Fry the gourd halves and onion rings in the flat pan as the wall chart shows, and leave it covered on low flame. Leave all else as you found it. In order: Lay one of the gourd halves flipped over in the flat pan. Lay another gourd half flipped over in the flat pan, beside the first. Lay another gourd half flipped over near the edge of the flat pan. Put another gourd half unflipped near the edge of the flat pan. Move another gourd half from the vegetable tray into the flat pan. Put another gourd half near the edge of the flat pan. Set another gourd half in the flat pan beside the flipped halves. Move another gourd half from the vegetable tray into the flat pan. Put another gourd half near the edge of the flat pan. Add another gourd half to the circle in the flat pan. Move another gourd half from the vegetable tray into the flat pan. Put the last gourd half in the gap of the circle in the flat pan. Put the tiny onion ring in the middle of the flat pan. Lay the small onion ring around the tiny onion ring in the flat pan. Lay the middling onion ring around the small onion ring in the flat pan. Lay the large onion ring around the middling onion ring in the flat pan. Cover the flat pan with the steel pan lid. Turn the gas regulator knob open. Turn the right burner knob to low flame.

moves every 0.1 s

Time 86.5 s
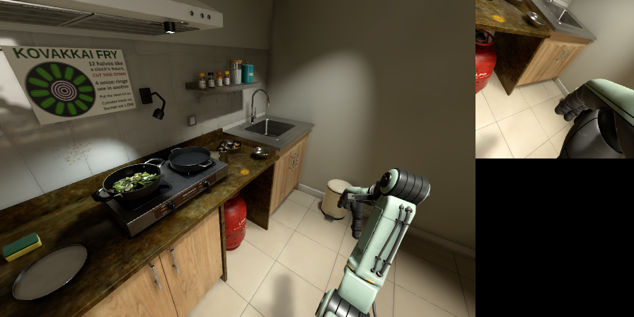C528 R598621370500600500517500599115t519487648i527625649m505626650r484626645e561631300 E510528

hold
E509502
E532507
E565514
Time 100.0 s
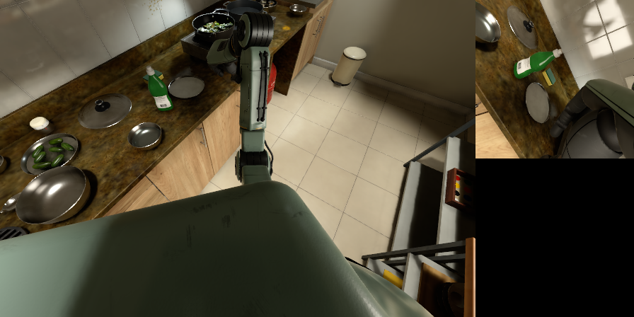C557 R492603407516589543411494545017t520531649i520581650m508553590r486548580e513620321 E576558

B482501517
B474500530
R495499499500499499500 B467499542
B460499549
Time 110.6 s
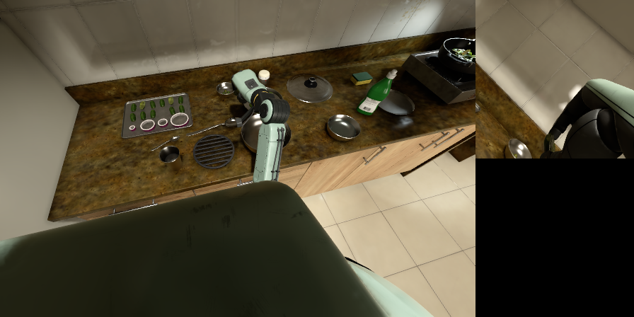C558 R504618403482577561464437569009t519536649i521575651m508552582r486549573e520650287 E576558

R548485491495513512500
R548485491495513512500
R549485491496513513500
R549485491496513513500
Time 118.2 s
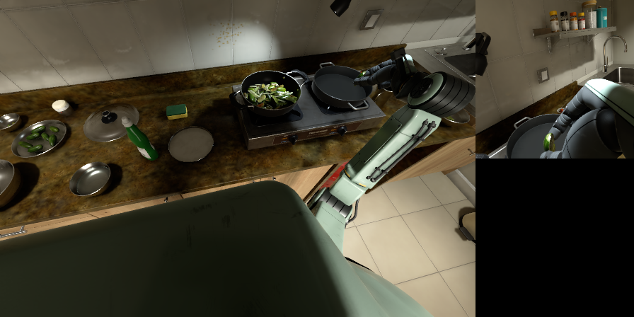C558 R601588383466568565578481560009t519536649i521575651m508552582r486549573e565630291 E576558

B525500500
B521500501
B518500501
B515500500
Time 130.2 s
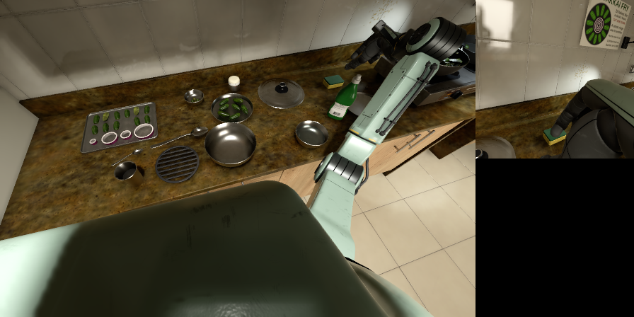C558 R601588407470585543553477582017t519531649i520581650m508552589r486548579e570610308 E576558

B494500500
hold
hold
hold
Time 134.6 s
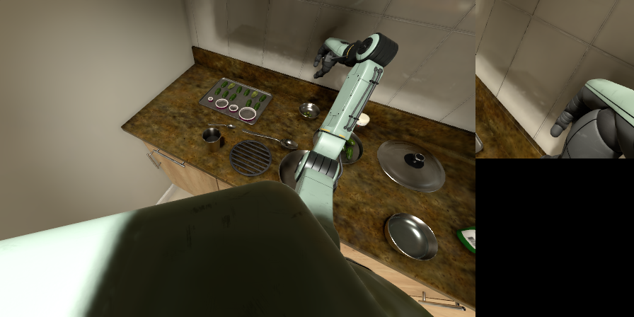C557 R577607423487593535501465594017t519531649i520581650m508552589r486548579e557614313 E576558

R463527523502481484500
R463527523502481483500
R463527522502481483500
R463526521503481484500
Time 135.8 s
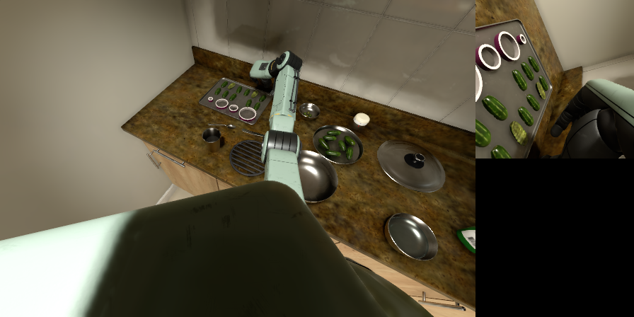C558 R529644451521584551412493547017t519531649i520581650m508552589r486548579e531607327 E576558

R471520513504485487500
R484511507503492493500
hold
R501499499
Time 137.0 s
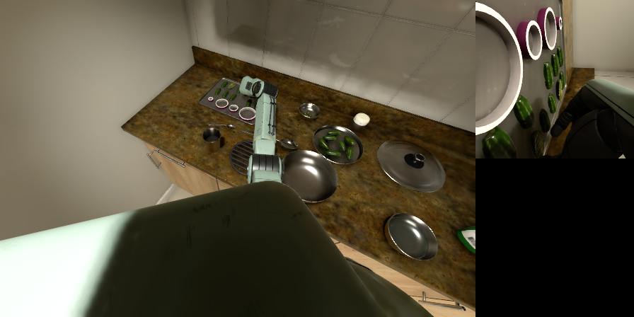C558 R523658454537564567414497550017t520531649i520581650m508552589r486548579e522623318 E576558

R500515500
R500513499501501499500
R500507500
hold
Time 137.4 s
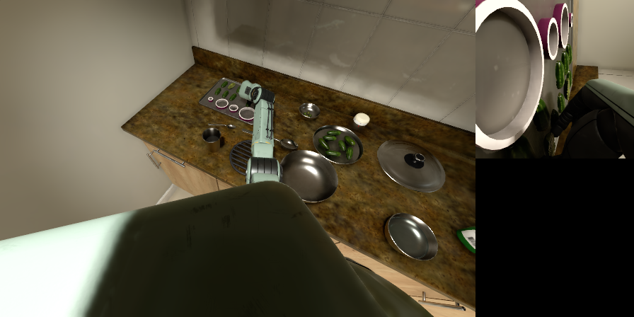C557 R523663454540561568415497552017t519531649i520581650m508552589r486548579e521625316 E576558

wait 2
Rt501503499i500499500
Rt501506500i500496501
Ri500496500
Ri501495500
Rt501505500i501493500
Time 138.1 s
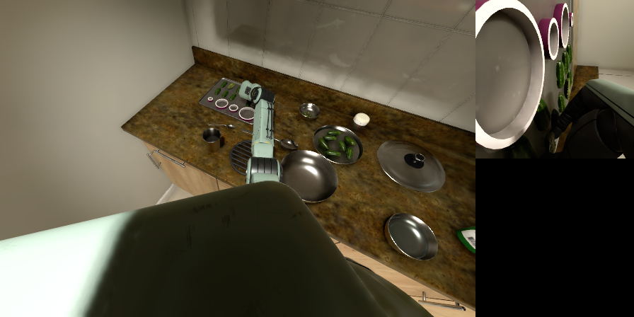C557 R523663454540561568415497552010t518535649i520578650m508552589r486548579e521625316 E576558

Rt501502499i500497499
Rt501505498i500495498m500500497r500500498
Ri500497498m500500496r500500497
R501499500t502506499i501495499r500500496
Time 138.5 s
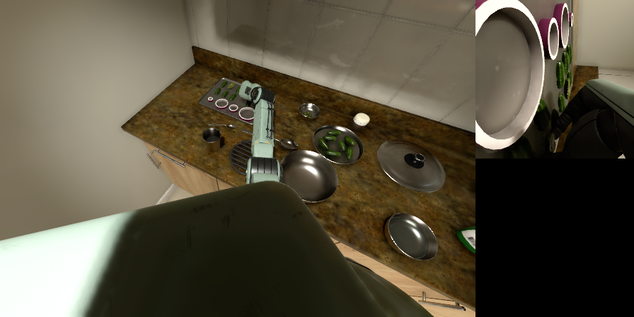C558 R523663454540561568415497552009t519536648i521576650m508552587r486548578e521625316 E576558

R500495500t501506499m500500497
R500488500m500500497r500501497
R500481500
R500476499
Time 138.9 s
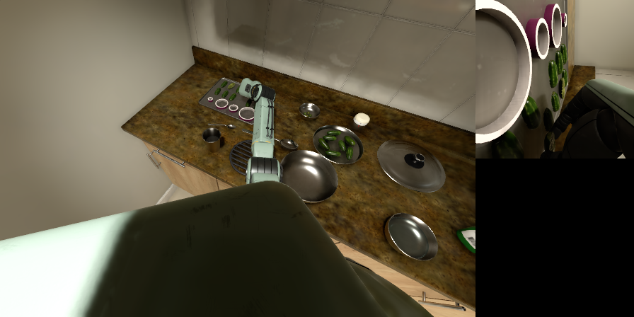C558 R523658454539561568415497552008t519537648i521576650m509552583r486549574e521625316 E576558

R500471496501503503500
R499468493502506506500
R498473489503510508500
R498479485504513510500
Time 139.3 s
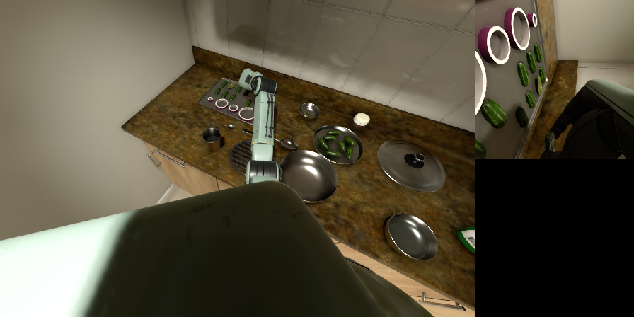C558 R523646451541563567420489559008t519537648i521576650m509552583r486549573e520628314 E576558

R499482483505513512500
R500483483506513512500
R502484483506513512500
R503483482505513512500i500494499m500501499r500500499
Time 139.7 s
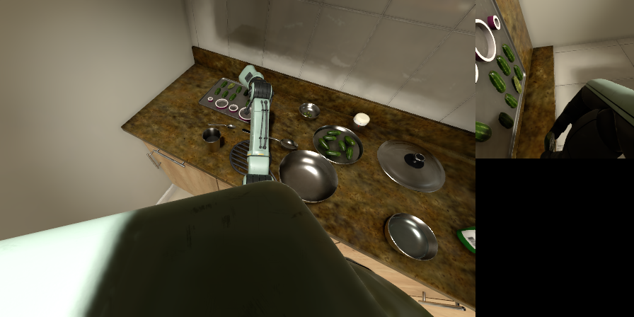C558 R522639444541565564435472570008t519537648i521576650m509552583r486549573e517636306 E576558

R505483481505513512500
R505484481506513512500m500500499
R506484481506513512500
R507484480506512513500
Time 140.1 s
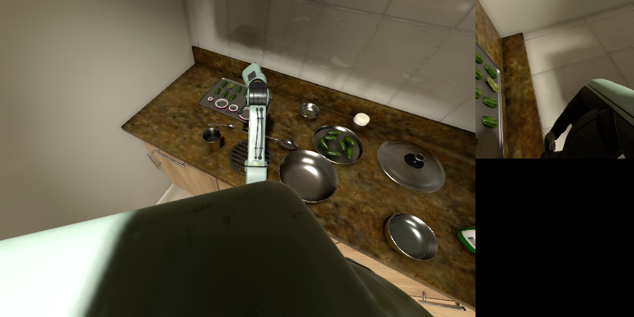C558 R525631435541568561459454579008t519537648i521576650m509553582r486549573e516642300 E576558

R508484479506512513500
R509485479506512512500
R510485479506512512500
R510485479506512512500
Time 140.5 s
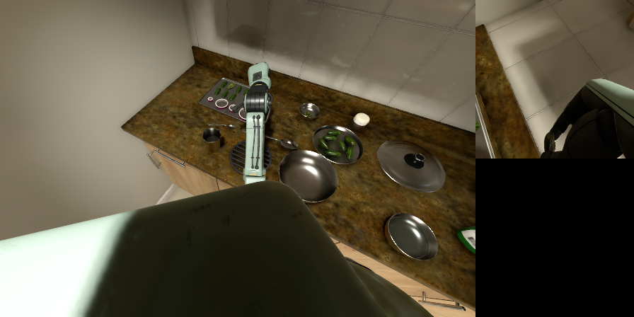C558 R529624425538570561484440578008t519537648i521576650m509552582r486549573e515646294 E576558

R510485479506512512500
R509485479506512513500
R509486479506512513500
R510486479507512512500
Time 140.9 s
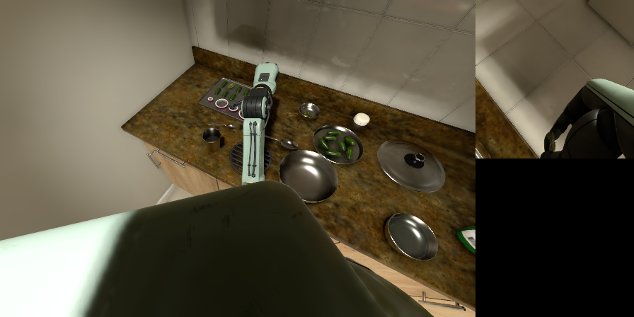C558 R533617416535571561510432573008t519537648i521576650m509552582r486549573e514649289 E576558

R510486478507512512500
R510487478506513512500
R510486479506513512500
R509486479507512512500
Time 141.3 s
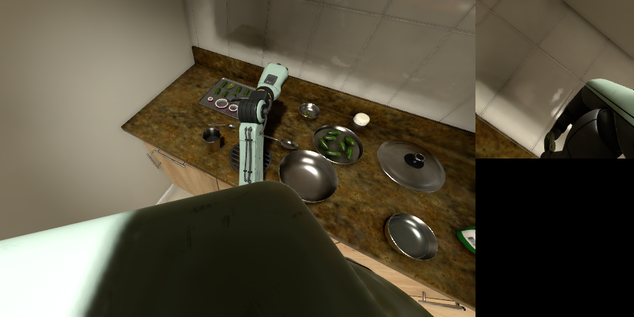C558 R537611406533571563536429561008t519537648i521576650m509552582r486549573e513650286 E576558

R509487478507512512500
R510487478507512512500
R510487479507512512500
R509487479507512511500
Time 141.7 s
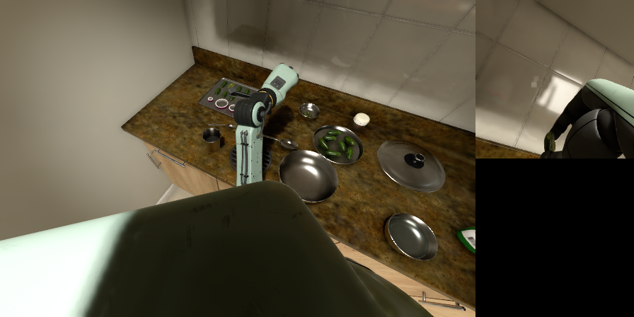C558 R542605397531569566559432544008t519537648i521576650m509552582r486549573e512651285 E576558

R509487479507512511500
R509487479507513512500
R509487479507513512500
R509488479507512512500
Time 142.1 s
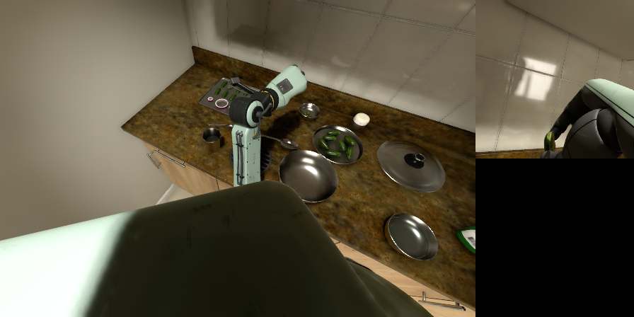C558 R546599387531566568577440523008t519537648i521576650m509552582r486549573e510650287 E576558

R509488479507512511500
R509487478507512511500
R509487478507512512500
R509488479507512512500
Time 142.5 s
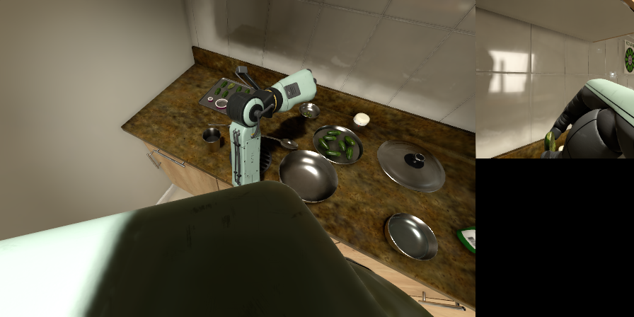C558 R550593377532563571589454502008t519537648i521576650m509552582r486549573e510648290 E576558

R508487479507512512500t499505499i501494498m499500499
R507488481506511511500
R505493488503507506500
R502498497501503502500
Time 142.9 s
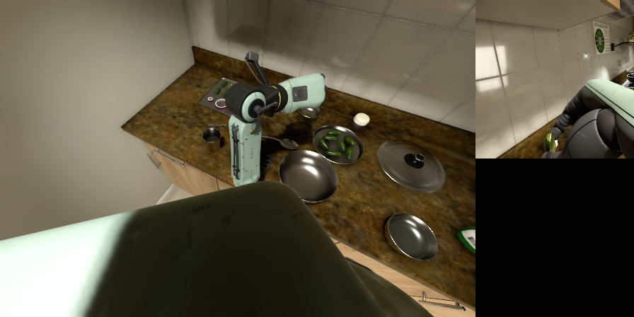C558 R553589369533561572593468484009t518536649i521575650m508553581r486549573e509645295 E576558

hold
R499500501499500500500
hold
Rt502505499i501496499m500500501
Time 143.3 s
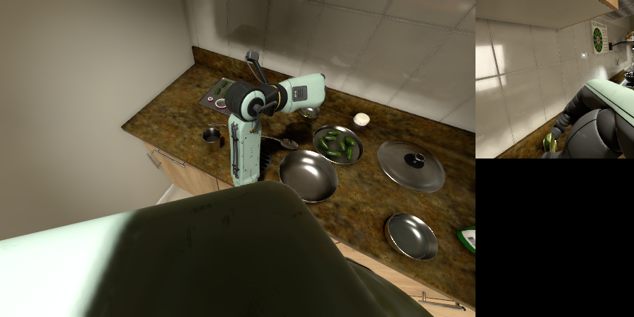C558 R553589369533561571593468484009t518536649i521575650m508553581r486549573e509645295 E576558

hold
B499500496
B498500489
B496500479
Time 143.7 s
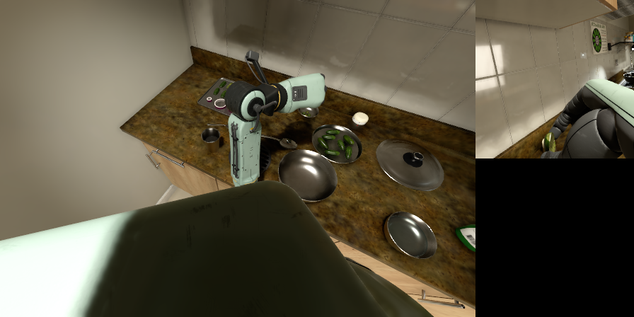C558 R553589369533562571593468484009t519536649i521576650m508552582r486549573e509645295 E576558

R501499499 B494500471
B492500464
B491500458
R500500500 B489500452
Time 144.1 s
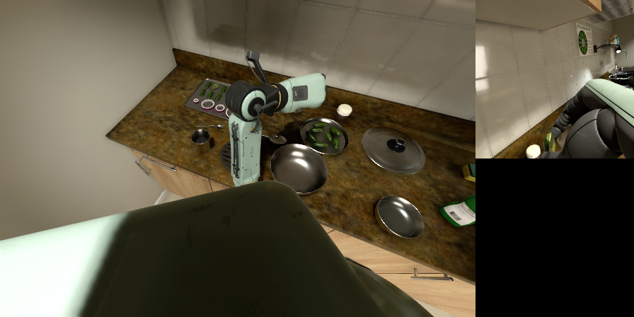C558 R553589369533562571593468484009t519536649i521576650m508553582r486549573e509645295 E576558

B488501446
R500500499 B487501441
B487501438
B487501437
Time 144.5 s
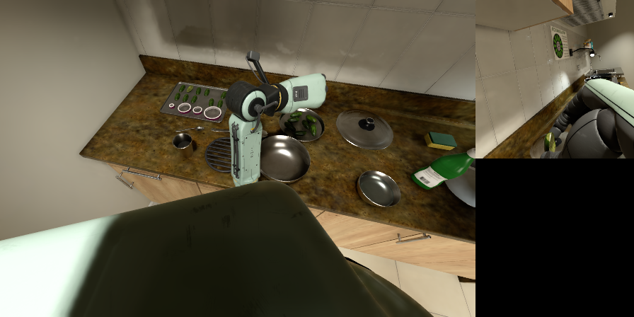C558 R553589369533562571593468484009t519536649i521576650m508553582r486549573e509645295 E576558

B486501435
R501500500 B485501434
B486501434
B487501436
